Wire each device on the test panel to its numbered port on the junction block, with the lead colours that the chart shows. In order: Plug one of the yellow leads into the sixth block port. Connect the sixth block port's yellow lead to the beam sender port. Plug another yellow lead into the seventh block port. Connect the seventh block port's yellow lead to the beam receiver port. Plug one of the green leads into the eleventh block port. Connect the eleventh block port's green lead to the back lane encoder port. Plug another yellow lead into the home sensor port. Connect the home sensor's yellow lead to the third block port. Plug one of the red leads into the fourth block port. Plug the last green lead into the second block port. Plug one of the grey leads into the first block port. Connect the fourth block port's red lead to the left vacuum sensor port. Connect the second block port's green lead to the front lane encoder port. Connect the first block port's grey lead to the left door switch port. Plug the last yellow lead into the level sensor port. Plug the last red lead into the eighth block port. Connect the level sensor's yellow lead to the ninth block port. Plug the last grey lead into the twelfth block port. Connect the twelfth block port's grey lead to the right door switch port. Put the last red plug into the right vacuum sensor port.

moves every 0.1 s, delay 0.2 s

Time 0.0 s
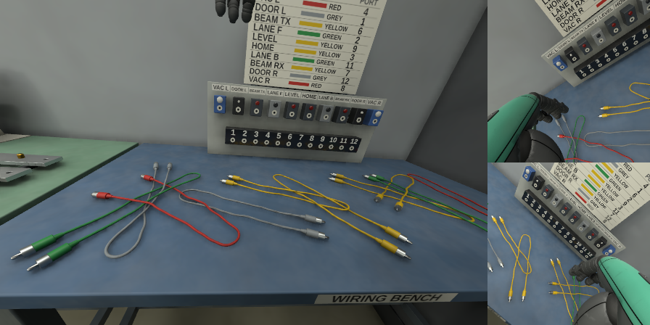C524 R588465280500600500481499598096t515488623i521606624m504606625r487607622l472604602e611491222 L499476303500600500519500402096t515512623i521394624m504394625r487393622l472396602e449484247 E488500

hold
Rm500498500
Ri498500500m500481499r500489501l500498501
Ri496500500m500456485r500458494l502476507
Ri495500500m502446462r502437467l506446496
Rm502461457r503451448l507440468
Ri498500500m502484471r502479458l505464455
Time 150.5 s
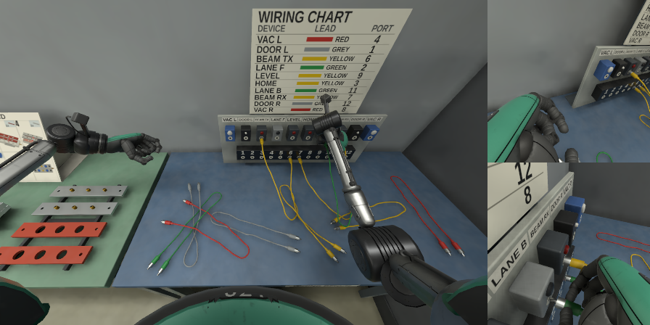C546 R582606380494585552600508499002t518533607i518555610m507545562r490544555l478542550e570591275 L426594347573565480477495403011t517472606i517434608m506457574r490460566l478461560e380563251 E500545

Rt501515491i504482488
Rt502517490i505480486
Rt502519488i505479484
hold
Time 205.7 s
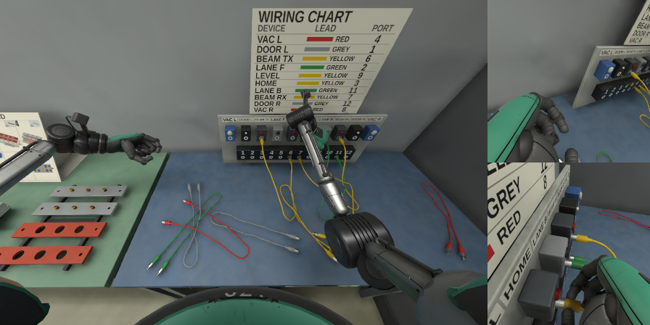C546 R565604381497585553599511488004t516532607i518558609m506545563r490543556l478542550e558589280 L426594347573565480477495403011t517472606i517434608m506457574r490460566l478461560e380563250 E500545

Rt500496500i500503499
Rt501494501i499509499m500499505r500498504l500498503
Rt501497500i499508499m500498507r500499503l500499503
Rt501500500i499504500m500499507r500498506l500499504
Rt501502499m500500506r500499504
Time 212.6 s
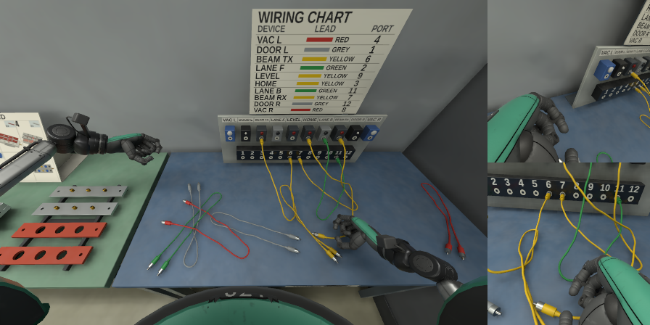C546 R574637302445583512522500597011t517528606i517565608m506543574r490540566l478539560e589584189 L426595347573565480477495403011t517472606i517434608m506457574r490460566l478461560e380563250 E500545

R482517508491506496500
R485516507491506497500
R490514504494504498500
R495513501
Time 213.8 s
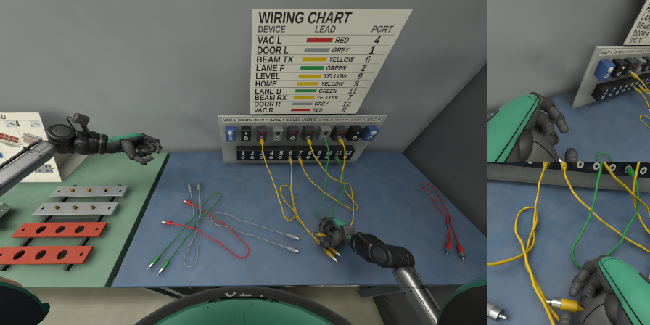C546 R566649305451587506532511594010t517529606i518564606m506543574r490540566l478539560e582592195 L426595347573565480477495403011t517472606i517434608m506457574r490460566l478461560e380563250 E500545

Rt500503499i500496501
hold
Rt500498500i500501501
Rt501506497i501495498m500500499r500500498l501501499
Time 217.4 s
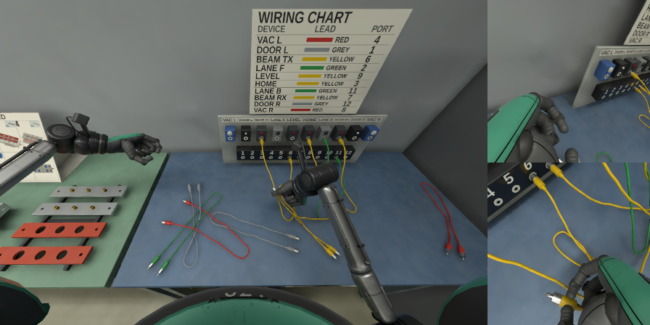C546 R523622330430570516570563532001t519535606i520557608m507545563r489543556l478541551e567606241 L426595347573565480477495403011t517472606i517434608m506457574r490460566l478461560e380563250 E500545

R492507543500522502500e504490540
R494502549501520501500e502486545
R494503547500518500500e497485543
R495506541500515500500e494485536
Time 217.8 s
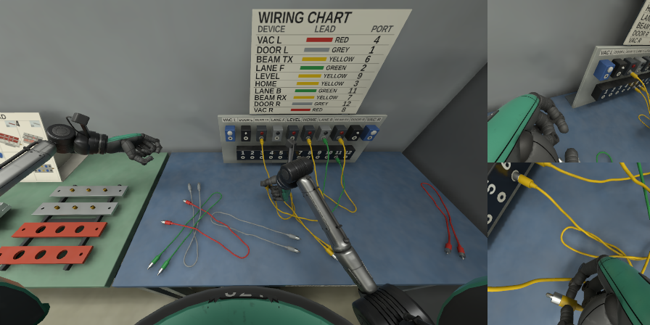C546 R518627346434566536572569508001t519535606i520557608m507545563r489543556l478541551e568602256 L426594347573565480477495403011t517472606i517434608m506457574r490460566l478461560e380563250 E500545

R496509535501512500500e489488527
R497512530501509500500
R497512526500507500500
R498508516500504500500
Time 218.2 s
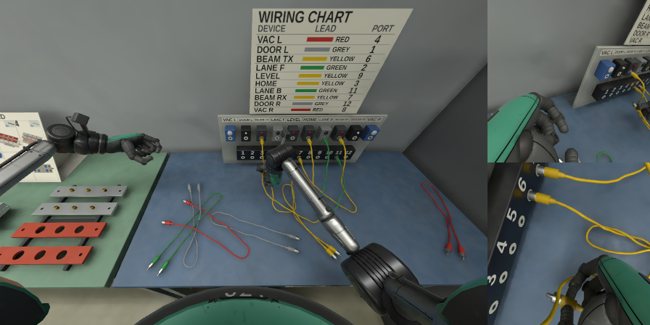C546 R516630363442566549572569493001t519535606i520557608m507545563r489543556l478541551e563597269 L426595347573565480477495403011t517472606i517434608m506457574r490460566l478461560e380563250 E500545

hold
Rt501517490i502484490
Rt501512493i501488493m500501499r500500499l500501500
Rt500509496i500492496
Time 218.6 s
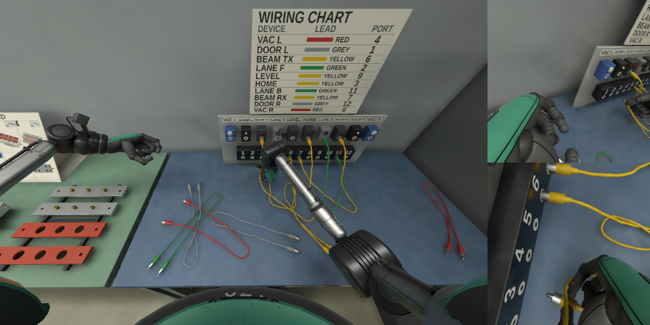C546 R516633369445566551572569489001t518535606i520557608m507545563r489543556l478541551e561595271 L426595347573565480477495403011t517472606i517434608m506457574r490460566l478461560e380563250 E500545

Ri501492496
hold
Rm500499501
R502499504502500499500
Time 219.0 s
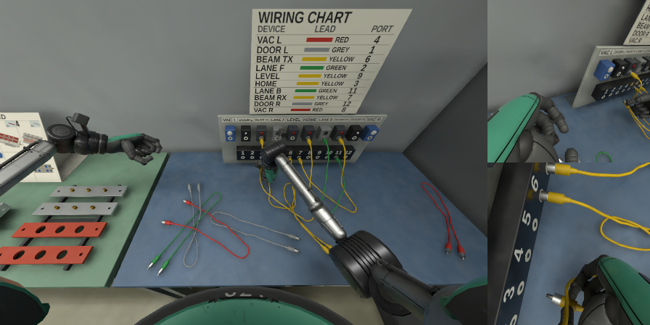C546 R516633369445565551572569489002t518535607i518557608m507546562r490543555l478542550e561596271 L426595347573565480477495403011t517472606i517434608m506457574r490460566l478461560e380563250 E500545

R503498510504498499500
R503498514505497499500
R503498514505497499500
R502498511
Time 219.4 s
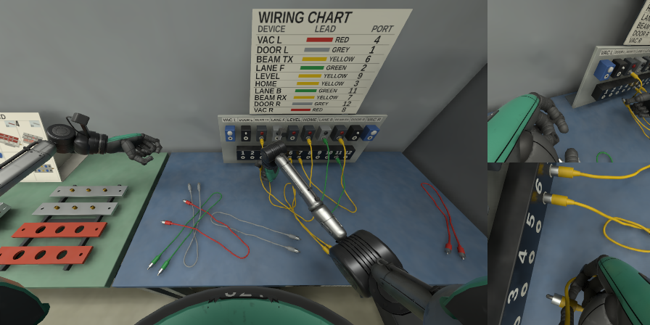C546 R516632371444564553572569493002t518535607i518557608m507545563r490543555l478542550e561595272 L426595347573565480477495403011t517472606i517434608m506457574r490460566l478461560e380563250 E500545

R501499508
R500500506
R500500506
R500499506
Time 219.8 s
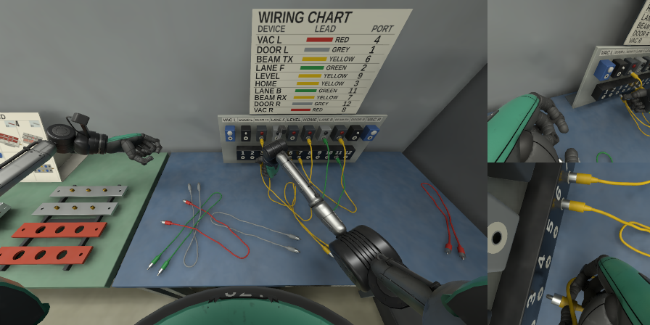C546 R517632376444563554573568497002t518535607i518557608m507545563r490543555l478542550e560593274 L426595347573565480477495403011t517472606i517434608m506457574r490460566l478461560e380563250 E500545

R500499505
R500500503
Ri502491495
Rt501511494i502489494
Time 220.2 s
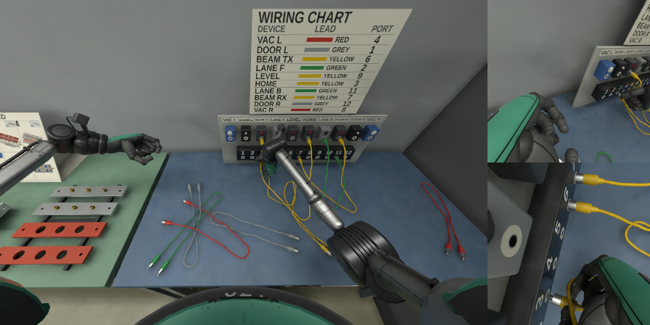C546 R517632378444563554573568497001t517535607i518558608m507545563r490543555l478542550e560593276 L426595347573565480477495403011t517472606i517434608m506457574r490460566l478461560e380563250 E500545

Rt502513493i503487493
Rt502516491i503485491
R502498503t503518489i504484489
R503496505t503519488i504482488
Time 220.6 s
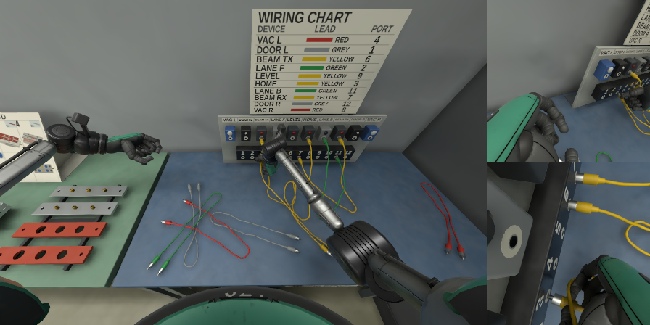C546 R517632378444563554573568497001t517535606i518557608m507545563r490543555l478542550e559593276 L426595347573565480477495403011t517472606i517434608m506457574r490460566l478461560e380563250 E500545

R503495507
R503495509t503519489
R502495510
R501496511
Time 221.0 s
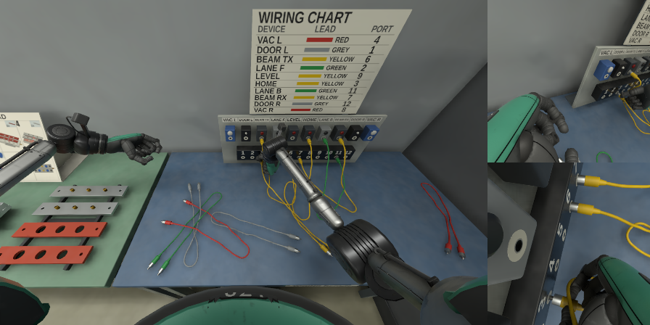C546 R517631379444563554573568497001t517535606i518558608m507545563r490543555l478542550e559592277 L426595347573565480477495403011t517472606i517434608m506457574r490460566l478461560e380563251 E500545

R500497510
hold
R501497504
R501498500
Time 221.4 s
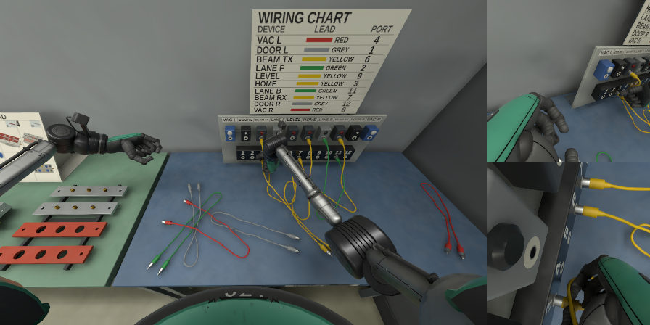C546 R518631381444563554573568496001t515536606i518558608m507545563r490543555l478542550e559591278 L426594348573565480477495403011t517472606i517434608m506457574r490460566l478461560e380563251 E500545

R501499499
R501499499
hold
hold
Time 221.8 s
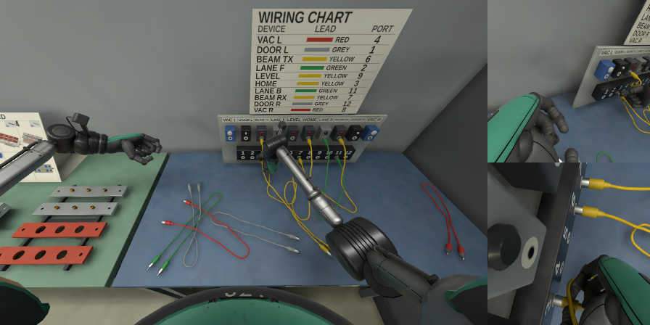C546 R518631380444563554573568497001t516536606i518558609m507545563r490543555l478542550e559592277 L426595347573565479477495403011t517472606i517434608m506457574r490460566l478461560e380563250 E500545

Rl500499500
Rt503515491i503485490m500500501r500500502l500499501
Rt502505496i501495495m500499506r500499504l501499503
Rt501495499i499505498m500498508r500499506l502497506
Rt501493500i499508499m500500506r500498507l501498507
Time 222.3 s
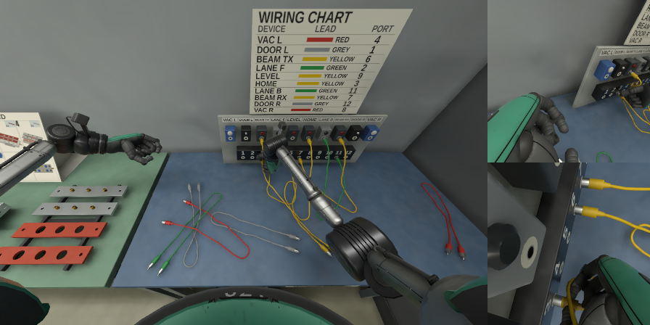C546 R518631380444563554573568497001t517535606i519558609m507545563r490543557l477541551e559591277 L426595347573565480477495403011t517472606i517434608m506457574r490460566l478461560e380563250 E500545

Rt501492502i499508501m500501504
R500500499t500494501i499507501m500501503r500498503
Rm500500503r500500502l501500502
Rt500498500r500500502
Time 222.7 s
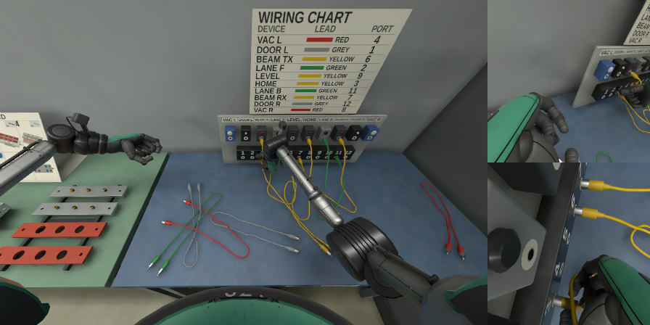C546 R518630380444563554573568497012t518528607i518565608m507544571r490541564l478539558e559592277 L426595347573565480477495403011t517472606i517434608m506457574r490460566l478461560e380563250 E500545

Rt500501500i500499500r500500501
Rt500507498i501494498m500500499r500500498l500500498
R502498499t501512496i502489496m500500497r500500497
R505495499t501512495i502489495r500500497l501500497
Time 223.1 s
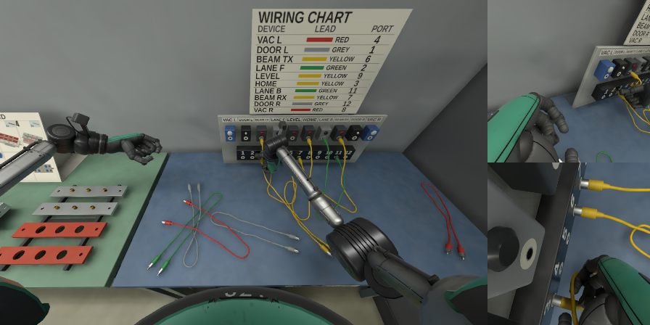C546 R518630380444563554573568497014t517527607i517567607m507544574r490540566l479539560e559592277 L426595347573565480477495403011t517472606i517434608m506457574r490460566l478461560e380563250 E500545

R510489493t501507498i501494498m500500497r500500497l501501497
R515484486t500501501i500500502m500500497r500500497e522504492
R518481476500499500500t500494503i499505504m500500497r500500497l500500498e530506486
R518481466500497499500t499494503m500500497r500501497l500500498e530508479
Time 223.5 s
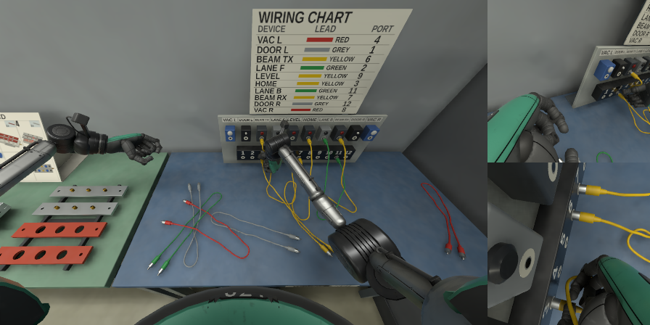C546 R521627378444563554573568497000t518539603i519556603m507544570r490540562l479540556e564593275 L426595347573565480477495403011t517472606i517434608m506457574r490460566l478461560e380563250 E500545

R513485456500494497500i499502502m499500500r500501500l500501500e528510471
R508491448500491495500t499498501i499502501m500500506r500500505l500500505e529510466
R504496441501488494500t500494502i499505501m500500506r500499506l500499505e530508462
R501498439501486493500t500495501m500500502l500499504e531505460
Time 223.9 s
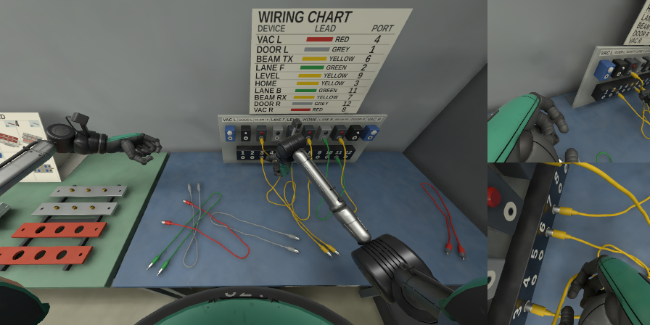C546 R527621362443564551575566501004t518534606i518561607m506544568r490541560l479540555e576596264 L426594347573565480477495403011t517472606i517434608m506457574r490460566l478461560e380563250 E500545

R495496442501484493500m500500502r500500502e527501467
R487493449502483492500t500499499e521498477
R471492463503481491500
R453493478504478490500
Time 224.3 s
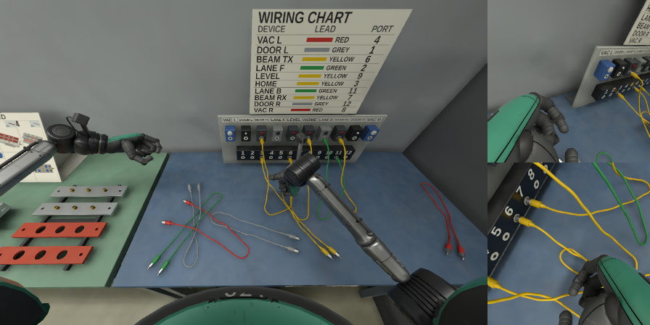C546 R526619338440569541580558518011t517529607i517565608m506543573r490540566l478539560e587597250 L426595347573565480477495403011t517472606i517434608m506457574r490460566l478461560e380563250 E500545

R440498487504477490500
R437503489505477490500e473503524
R437506488507477490500e473502522
R438507488508477491500e472501519
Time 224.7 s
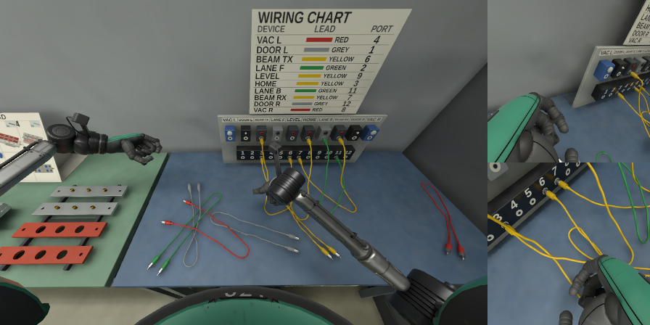C546 R507618328441576527577544546011t517528606i517566608m507543574r490540566l478539560e579598257 L426595347573565480477495403011t517472606i517434608m506457574r490460566l478461560e380563250 E500545

R438507487508477493500e470500517
R438506487509477493500e469499516
R438507488510478494500e471495520
R438507488510478495500e470493519
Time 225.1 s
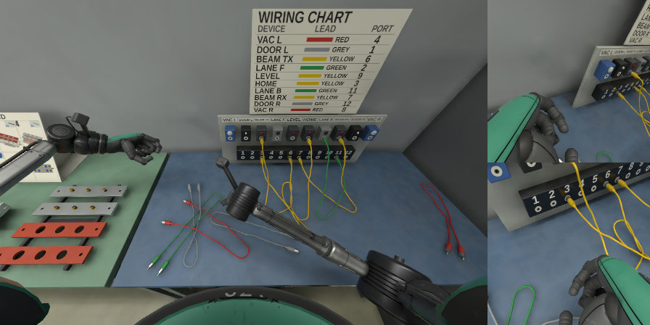C546 R481621322443581517562528573011t517528606i517566608m507543574r490540566l478539560e567598265 L426595347573565480477495403011t517472606i517434608m506457574r490460566l478461560e380563250 E500545

R438507488510477496500e469493515
R438507488511477497500e467494511
R446511489510480498500e470495507
R456516491508485499500e475496503
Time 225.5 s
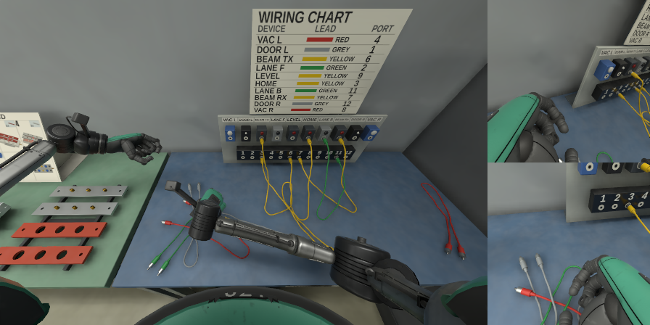C546 R455624316446583512536511593011t517528606i517566608m507543574r490540566l478539560e553596271 L426595347573565480477495403011t517472606i517434608m506457574r490460566l478461560e380563250 E500545

R470523495505490500500e482494505
R483529499e489494506
R493524501e495497503
hold
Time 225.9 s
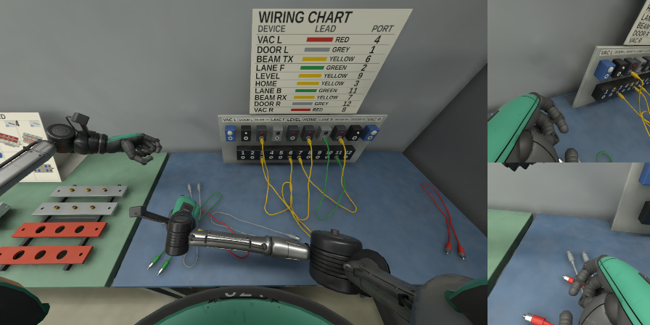C546 R438632313446583510518500598011t517528606i517566608m507543574r490540566l478539560e545593274 L426595347573565480477495403011t517472606i517434608m506457574r490460566l478461560e380563250 E500545

hold
R501500500500500500500
hold
R500500500e500496505
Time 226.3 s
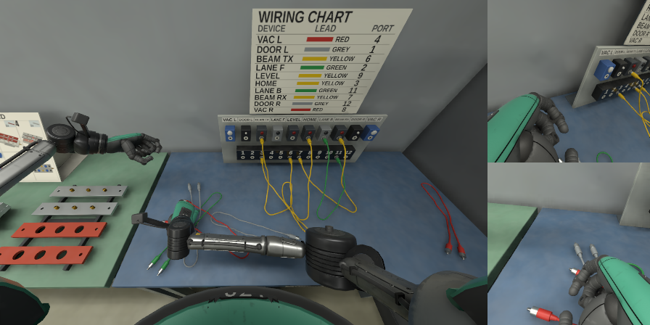C546 R437637313445583509517500598011t517528606i517566608m507543574r490540566l478539560e544593274 L426595347573565480477495403011t517472606i517434608m506457574r490460566l478461560e380563250 E500545

R500499500e501492511
Re500489514
R495503500
R486510501
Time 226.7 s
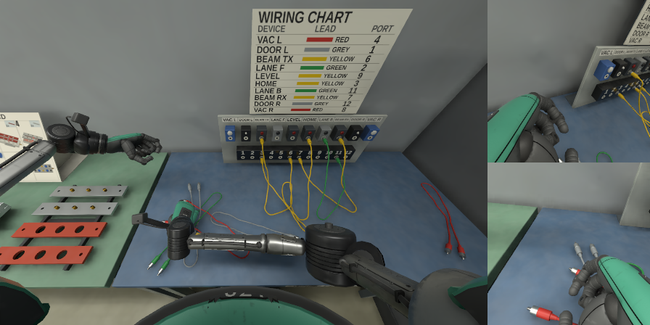C546 R437637313445583510517500598011t517528606i517566608m507543574r490540566l478539560e544590277 L426595347573565480477495403011t517472606i517434608m506457574r490460566l478461560e380563250 E500545

R479515500
R477516500
R482515500
R489514500500501500500
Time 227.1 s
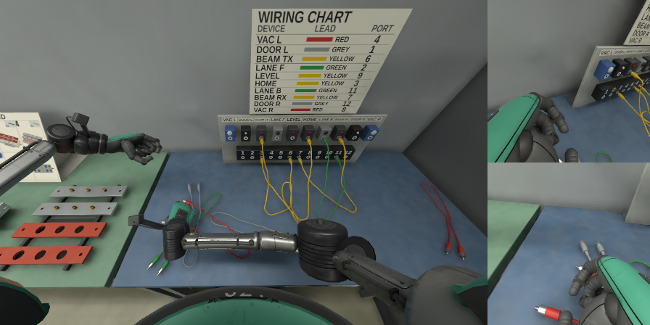C546 R431641313445583509517500598011t517528606i517566608m507543574r490540566l478539560e536590275 L426595347573565480477495403011t517472606i517434608m506457574r490460566l478461560e380563250 E500545

R496513500
R499513499
R500510499
hold
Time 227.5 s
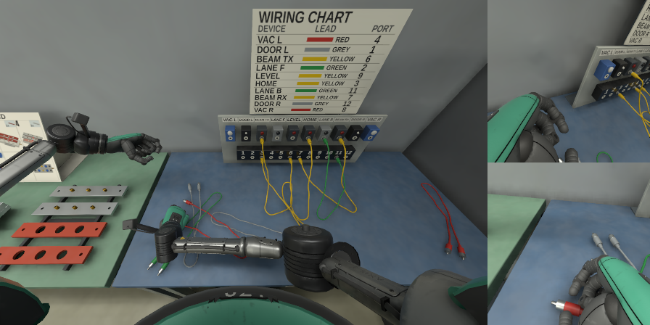C546 R427648313445583510518500598011t517528606i517566608m507543574r490540566l478539560e531590272 L426595347573565480477495403011t517472606i517434608m506457574r490460566l478461560e380563250 E500545

hold
Rt500502500i500497499
Rt500505500i501495499
Ri501495500
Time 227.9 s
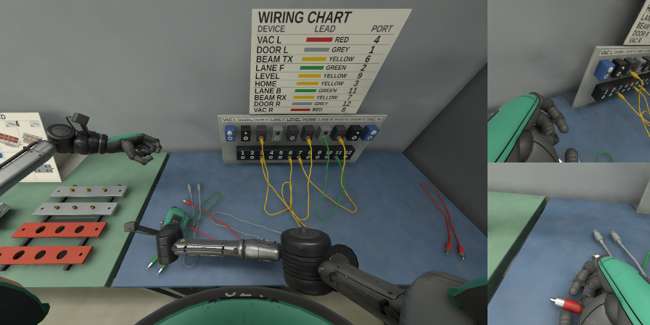C546 R426649313445583510518500598011t517528606i517565608m507544573r490540566l478539560e530590272 L426595347573565480477495403011t517472606i517434608m506457574r490460566l478461560e380563250 E500545

Ri501495500
Rt500497500i500495500
Rt500497500i500495500
Ri500495500
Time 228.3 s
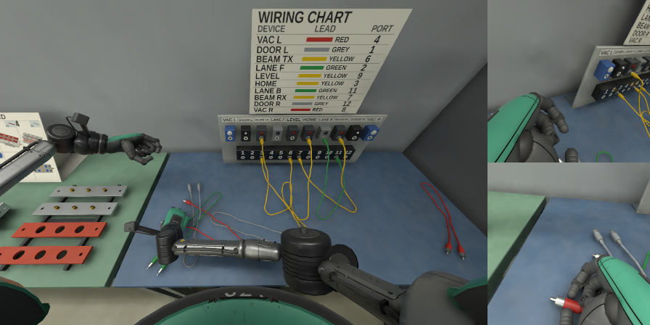C546 R426649313445583510518500598005t517532607i519559608m507544573r490540566l478539560e530590272 L426595347573565480477495403011t517472606i517434608m506457574r490460566l478461560e380563250 E500545

Rt501507498i501495497m499500500r500500499l500500499
Rt501515494i502489493m500500498r500500497l501500497
Rt502521490i504484489m500500497
Rm500500497r500500497l501501497
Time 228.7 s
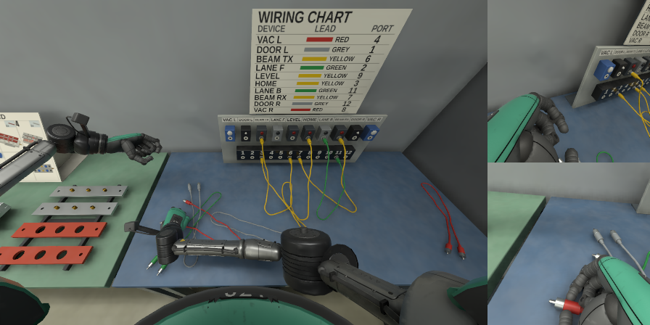C546 R426649313445583510518501598003t518531606i519555607m506544572r490540565l478539559e530590272 L426595347573565480477495403011t517472606i517434608m506457574r490460566l478461560e380563250 E500545

Rt502519490m500500497r500500497
Ri504483489m500500497l500500498
Rm500500497r500500497l500500498
hold
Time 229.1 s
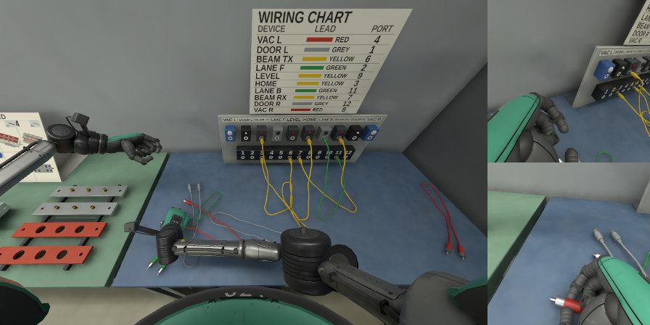C546 R426649313445583510518501598001t518533606i519556608m506544568r490540561l479540556e530590272 L426595347573565480477495403011t517472606i517434608m506457574r490460566l478461560e380563250 E500545

R501497501t502519489m500500497r500501497l500501498
R501493501
R500485501
R500479500i504482488m500501498r500501498l500501498e505496508
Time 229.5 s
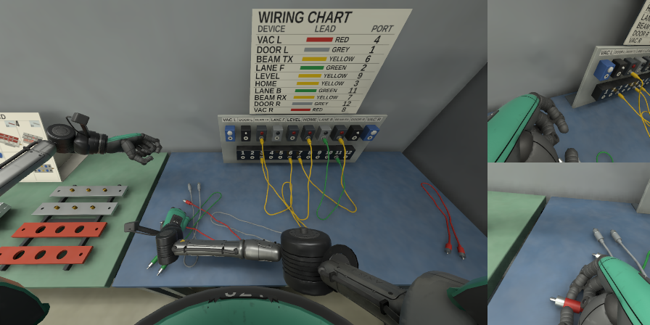C546 R427648313445583510518501598001t518534606i519556608m506544565r490541558l479540553e531590272 L426595347573565480477495403011t517472606i517434608m506457574r490460566l478461560e380563250 E500545

R500473500e505494510
R500473500
R500482500r499502499
R500493500
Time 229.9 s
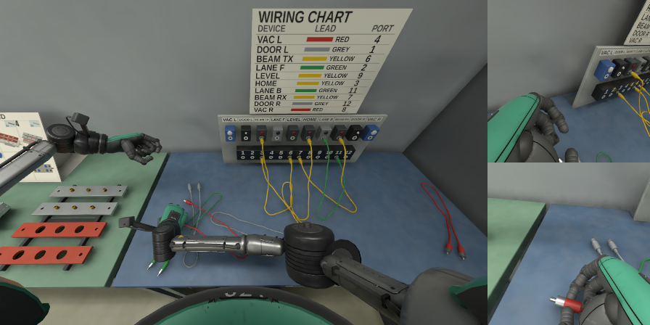C546 R427639313445583510518500598002t518534606i519556608m506545562r490542556l478542551e533588275 L426594347573565480477495403011t517472606i517434608m506457574r490460566l478461560e380563250 E500545

hold
hold
hold
hold
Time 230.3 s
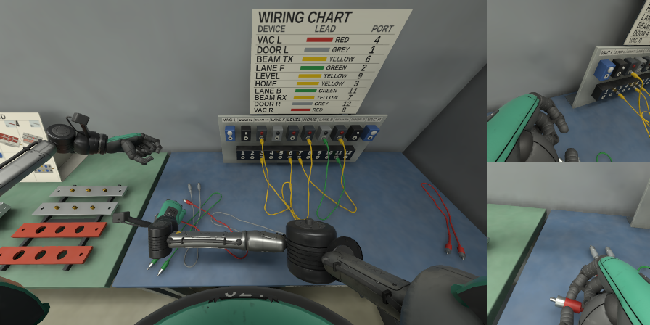C546 R427636313445583510518500598002t518534606i519556608m506545562r490543556l478542551e533588276 L426595347573565480477495403011t517472606i517434608m506457574r490460566l478461560e380563250 E500545

hold
hold
R522496503497508502500
R543492507494517504500e531510501
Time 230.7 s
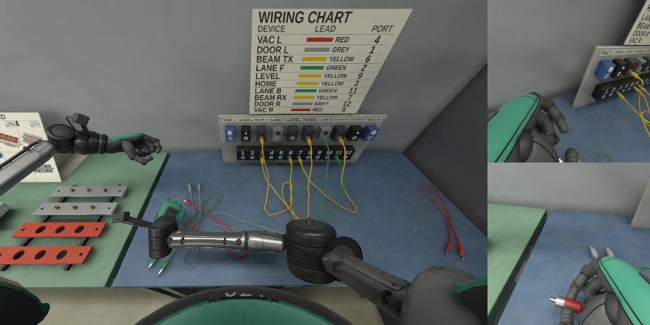C546 R427636313445583510518500598002t518534606i519556608m506545562r490543556l478542551e533588276 L426595347573565480477495403011t517472606i517434608m506457574r490460566l478461560e380563250 E500545

R554490509493521505500e537510500
R554490509493521505500e536509497
R554490509493521505500e535509494
R554491508494521505500e535508492
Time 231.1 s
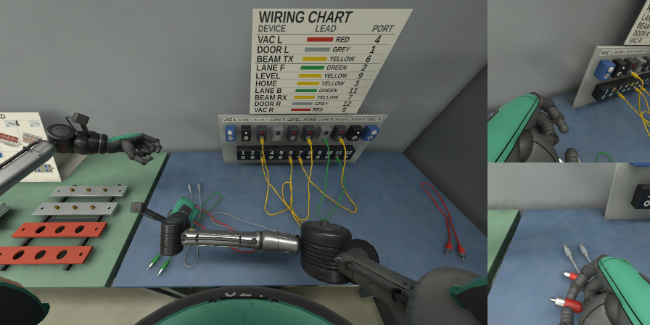C546 R443633316444581516539510592002t518534606i519556608m506545562r490543556l478542551e547592275 L426595347573565480477495403011t517472606i517434608m506457574r490460566l478461560e380563250 E500545

R554491508494520506500e534507491
R554490508495520507500e534505489
R554490508495521507500e533504488
R554490509496521507500e531502487
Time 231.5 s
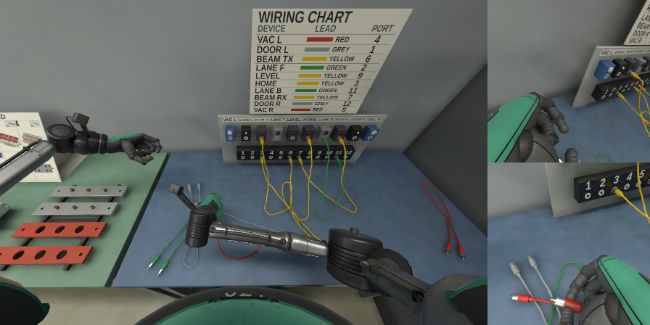C546 R466629321443578525562522575002t518534606i519556608m506545562r490543556l478542551e562595272 L426595347573565480477495403011t517472606i517434608m506457574r490460566l478461560e380563250 E500545

R553491508496521507500e531502485
R553491508497521508500e531500484
R553491508498521508500e531499484
R554490508499520508500e530497483
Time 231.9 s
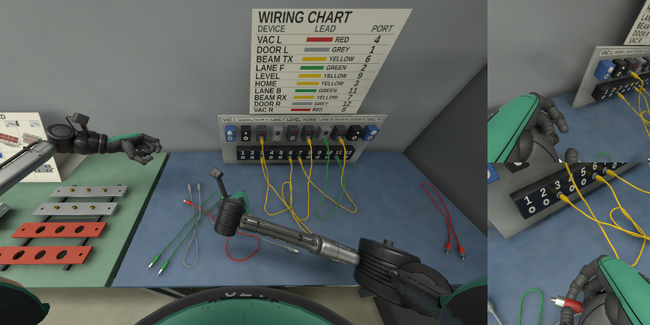C546 R488625325443574537578534552002t518534606i519556608m506545562r490543556l478542551e575596266 L426595347573565480477495403011t517472606i517434608m506457574r490460566l478461560e380563250 E500545

R553491508499520508500
R551492508498520508500e519502475
R546500507495519507500e509506474
R541508508491518506500e499509478
